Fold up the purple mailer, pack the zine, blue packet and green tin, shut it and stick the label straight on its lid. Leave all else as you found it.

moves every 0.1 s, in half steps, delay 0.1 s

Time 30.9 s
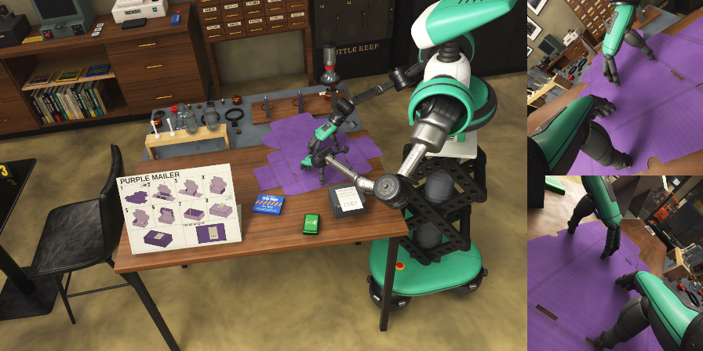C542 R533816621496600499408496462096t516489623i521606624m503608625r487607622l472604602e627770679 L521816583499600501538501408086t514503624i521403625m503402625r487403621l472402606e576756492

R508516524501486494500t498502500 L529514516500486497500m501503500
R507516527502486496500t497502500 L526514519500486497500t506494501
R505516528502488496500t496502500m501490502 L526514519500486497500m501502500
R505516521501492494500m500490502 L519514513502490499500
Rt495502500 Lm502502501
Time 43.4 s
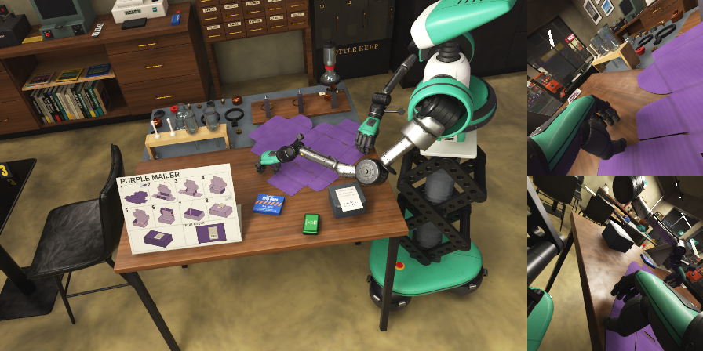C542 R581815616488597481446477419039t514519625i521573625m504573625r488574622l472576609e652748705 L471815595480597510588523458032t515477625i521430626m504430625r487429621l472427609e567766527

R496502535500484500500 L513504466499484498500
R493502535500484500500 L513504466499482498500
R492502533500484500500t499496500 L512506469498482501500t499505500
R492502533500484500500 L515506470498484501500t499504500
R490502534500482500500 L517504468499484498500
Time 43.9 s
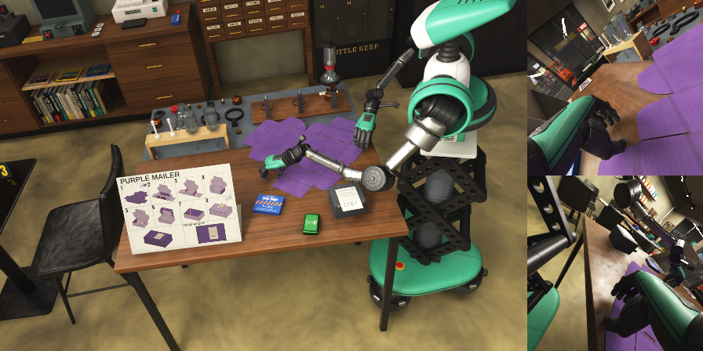C542 R580815625491597480458478412039t515519624i521573625m504573625r488574622l472576609e651742708 L474815588478597506593523471033t515477625i521430626m504430625r487429621l472427609e572770522

R489502533500482500500t499497500 L515504470499484498500
R489502530500482500500 L515504470500484500500
R487502529500484500500 L515504470500482500500t499503500
R487502529500484500500t498498500 L517504468498482501500
R484502529500484500500 L518504470497484500500t499502500
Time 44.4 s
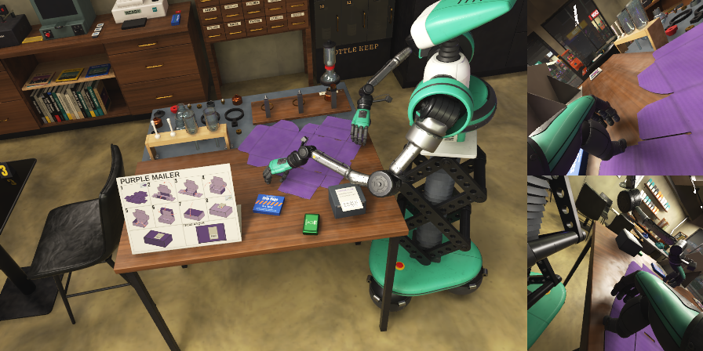C542 R577815632494598479472478407039t515519624i521573625m504573625r488574622l472576609e650742708 L478815580478597504596523485033t515478624i521430626m504430625r487429621l472427609e576773518

R484502529497482500500 L519504472499484498500
R481500528498482501500t498497501 L517504473500482500500
R485500523500488500500t498497501 L514502478500486500500
R491502511500494500500
R498502504
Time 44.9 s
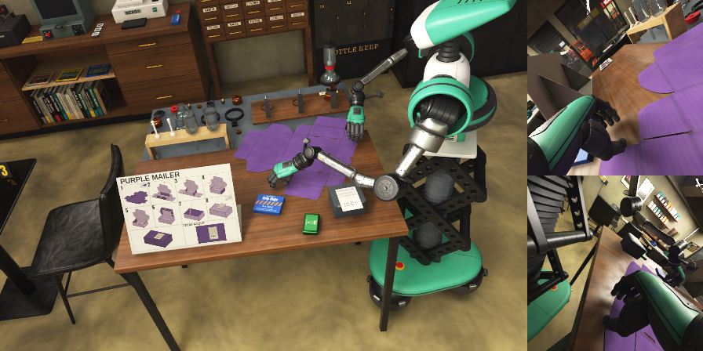C542 R574815639497597478484478404038t515520625i521573625m504573625r488574622l472576609e647743707 L482815574477597501597523498033t515477624i521430626m504430625r487429621l472427609e581775515

L502502499
Rt497497500 Lt499502501
R500494500t497490500i500506500m500506500r500506500l500506500 L499494498497502500500
R504484499t497483499i500511500m500511500r500512500l500511500 L494476499497506500500
R490470497502502499500t499479499i500516500m500516500r500514500l500514499 L492452496492520496500t499501500
R465460493504506499500t501484499i500517500m500517500r500516500l500514497 L497432485485540489500t500498499
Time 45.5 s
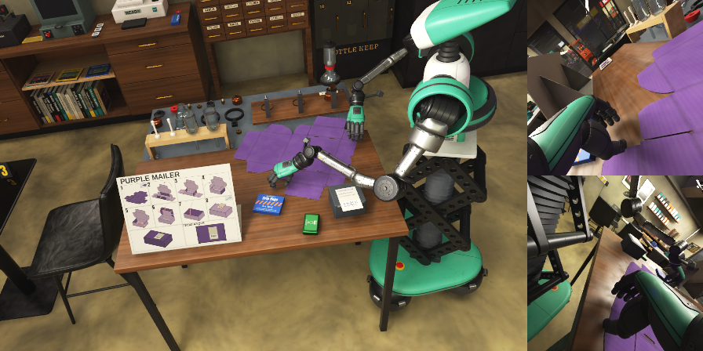C542 R574814639497597478484477404052t513512625i521579625m504579625r488580622l472582610e647743707 L482814573478598500597522496034t514479625i521430626m504430625r487429621l472427609e581775515

R442462488506508498500t502487500i500517500m500517500r500514499l500513495 L499436478476556483500t501498499
R429474487508512497500t502489499i500513499m500516500r500517500l500512494 L498458477474564481500
R423488486508514497500t501492499r500512500 L495478476474566481500
R421496486509514499500i500505499e436506479 L495484476474564481500
R422500484509514499500e434502476 L496484478474564481500
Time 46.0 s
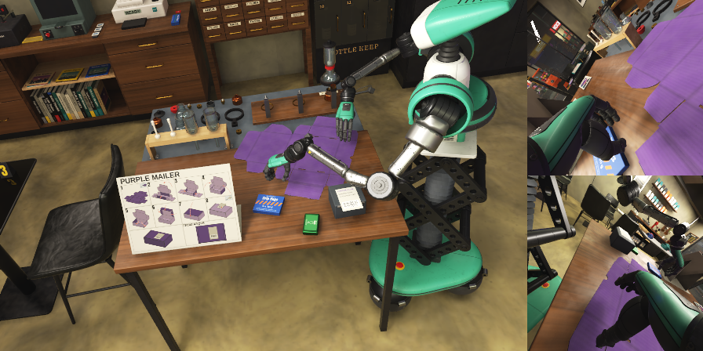C542 R560806636497599483476483405096t515489623i521602625m504605625r487605622l473601604e637744705 L482801568488599488586504449032t515477624i521430626m504430625r487429621l472427609e571762505

R422500484510514497500 L496486478474564481500
R422500484510514497500 L495486479476564483500
R420500484509514499500 L498490480476564483500
R420500484509514499500 L498492480473564483500
R422500484512514499500 L496492478473564483500
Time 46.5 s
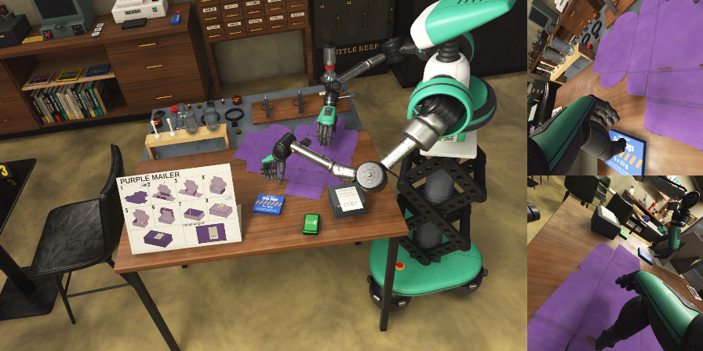C542 R537806632499600492462493408096t515488623i521606624m504606625r487606622l473602604e616745694 L481798561492595469538474411032t515477624i521430626m504430625r487429621l472427609e560751510

R431508486510512500500 L499492478474564481500
R445522488507510500500 L499494478474562481500
R464524494504506499500 L500496483478550486500
R483514497 L499496491488526494500
L500498497
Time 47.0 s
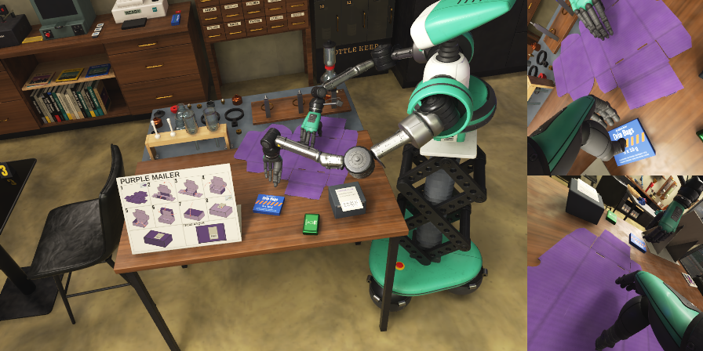C542 R523810629500600499455499411096t515488623i521606624m504606625r487606622l473602604e606745686 L480796556486588455489454412032t515477624i521430626m504430625r487429621l472427609e554745518

hold
hold
Lt504498501i500496500m500499500
Lt528484498i501477500m499487503r500495501l500499500
Lt547465485i503454492m499458502r499478502l497490499
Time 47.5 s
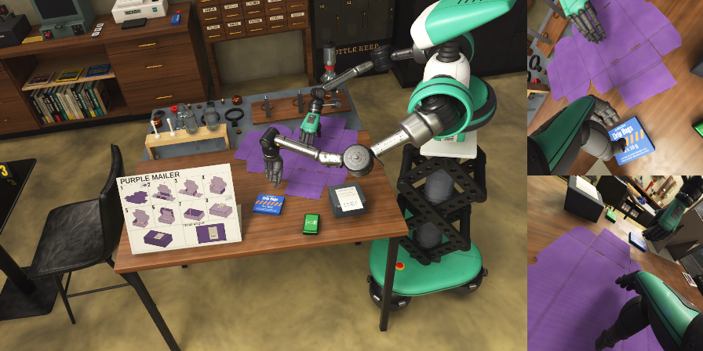C542 R523810629500600499455499411096t515488623i521606624m504606625r487606622l473602604e606746685 L480796555486588454486452413033t516477624i521429626m504430625r487429621l472427609e554745519

Lt546447468i505438475m500440492r497448493l492474494
Lt520440457i504456476m501440479r496437478l489459482
Lt495451462i502478483r497457479l491463479
Lt486473479i501492492r499481486l496478483
Lt488491495i501494494m500491491r499492492
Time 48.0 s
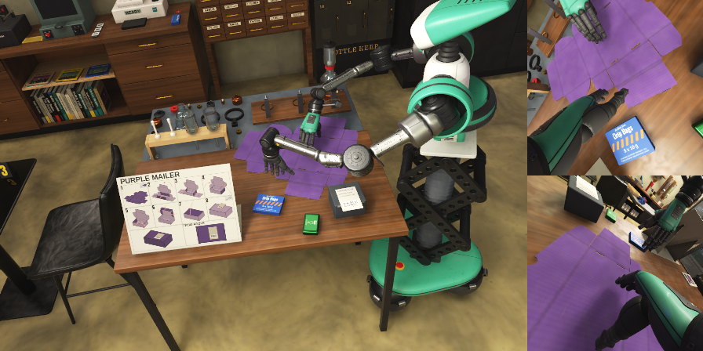C542 R523810629500600499455499411096t515488623i521606624m504606625r487606622l473602604e606746685 L480796555486588454486453413033t569407580i526362603m504356612r483364606l461386594e554745519

Lt493497500m500493493l499496495
R500504500 L502512499l499497497
R501510502 L506536498503498500500
R501516502 L506550498r500499499l500499498
R500516500501500502500 L503546498l500499499
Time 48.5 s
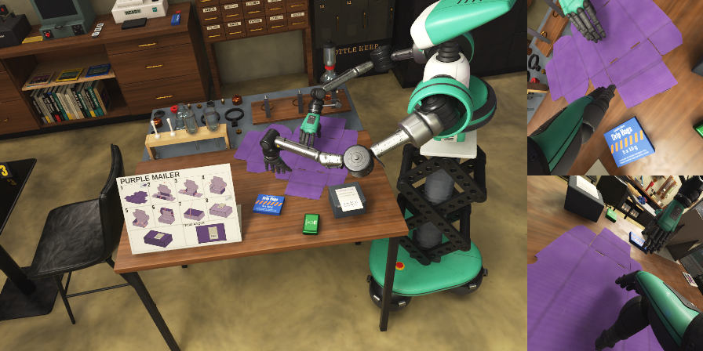C542 R523811629500600499455499411096t515488623i521606624m504606625r487606622l473602604e606746685 L481799555486588455486453413030t555396575i527357597m504346602r482356598l460377586e554746519

R500512500 L502532499l500500499
R502508499 L502522499l500501501
L501510502
L501504502
R500500500
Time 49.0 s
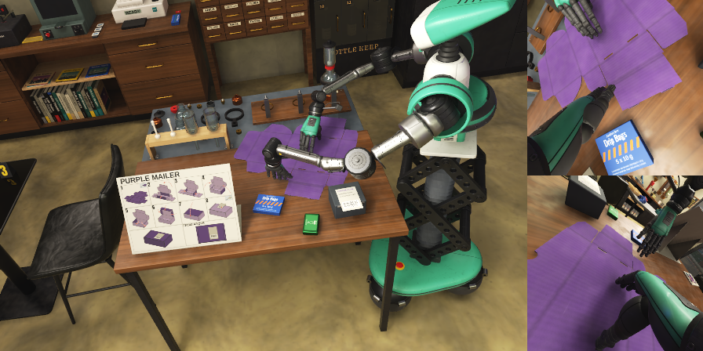C542 R523814629499600500455499411096t515488623i521606624m504606625r487606622l473602604e606747684 L481807555486588455487453413030t555396575i527357597m504346602r482355597l460377585e555749519

hold
hold
L500502500
L500506500
L502510499
L502512499
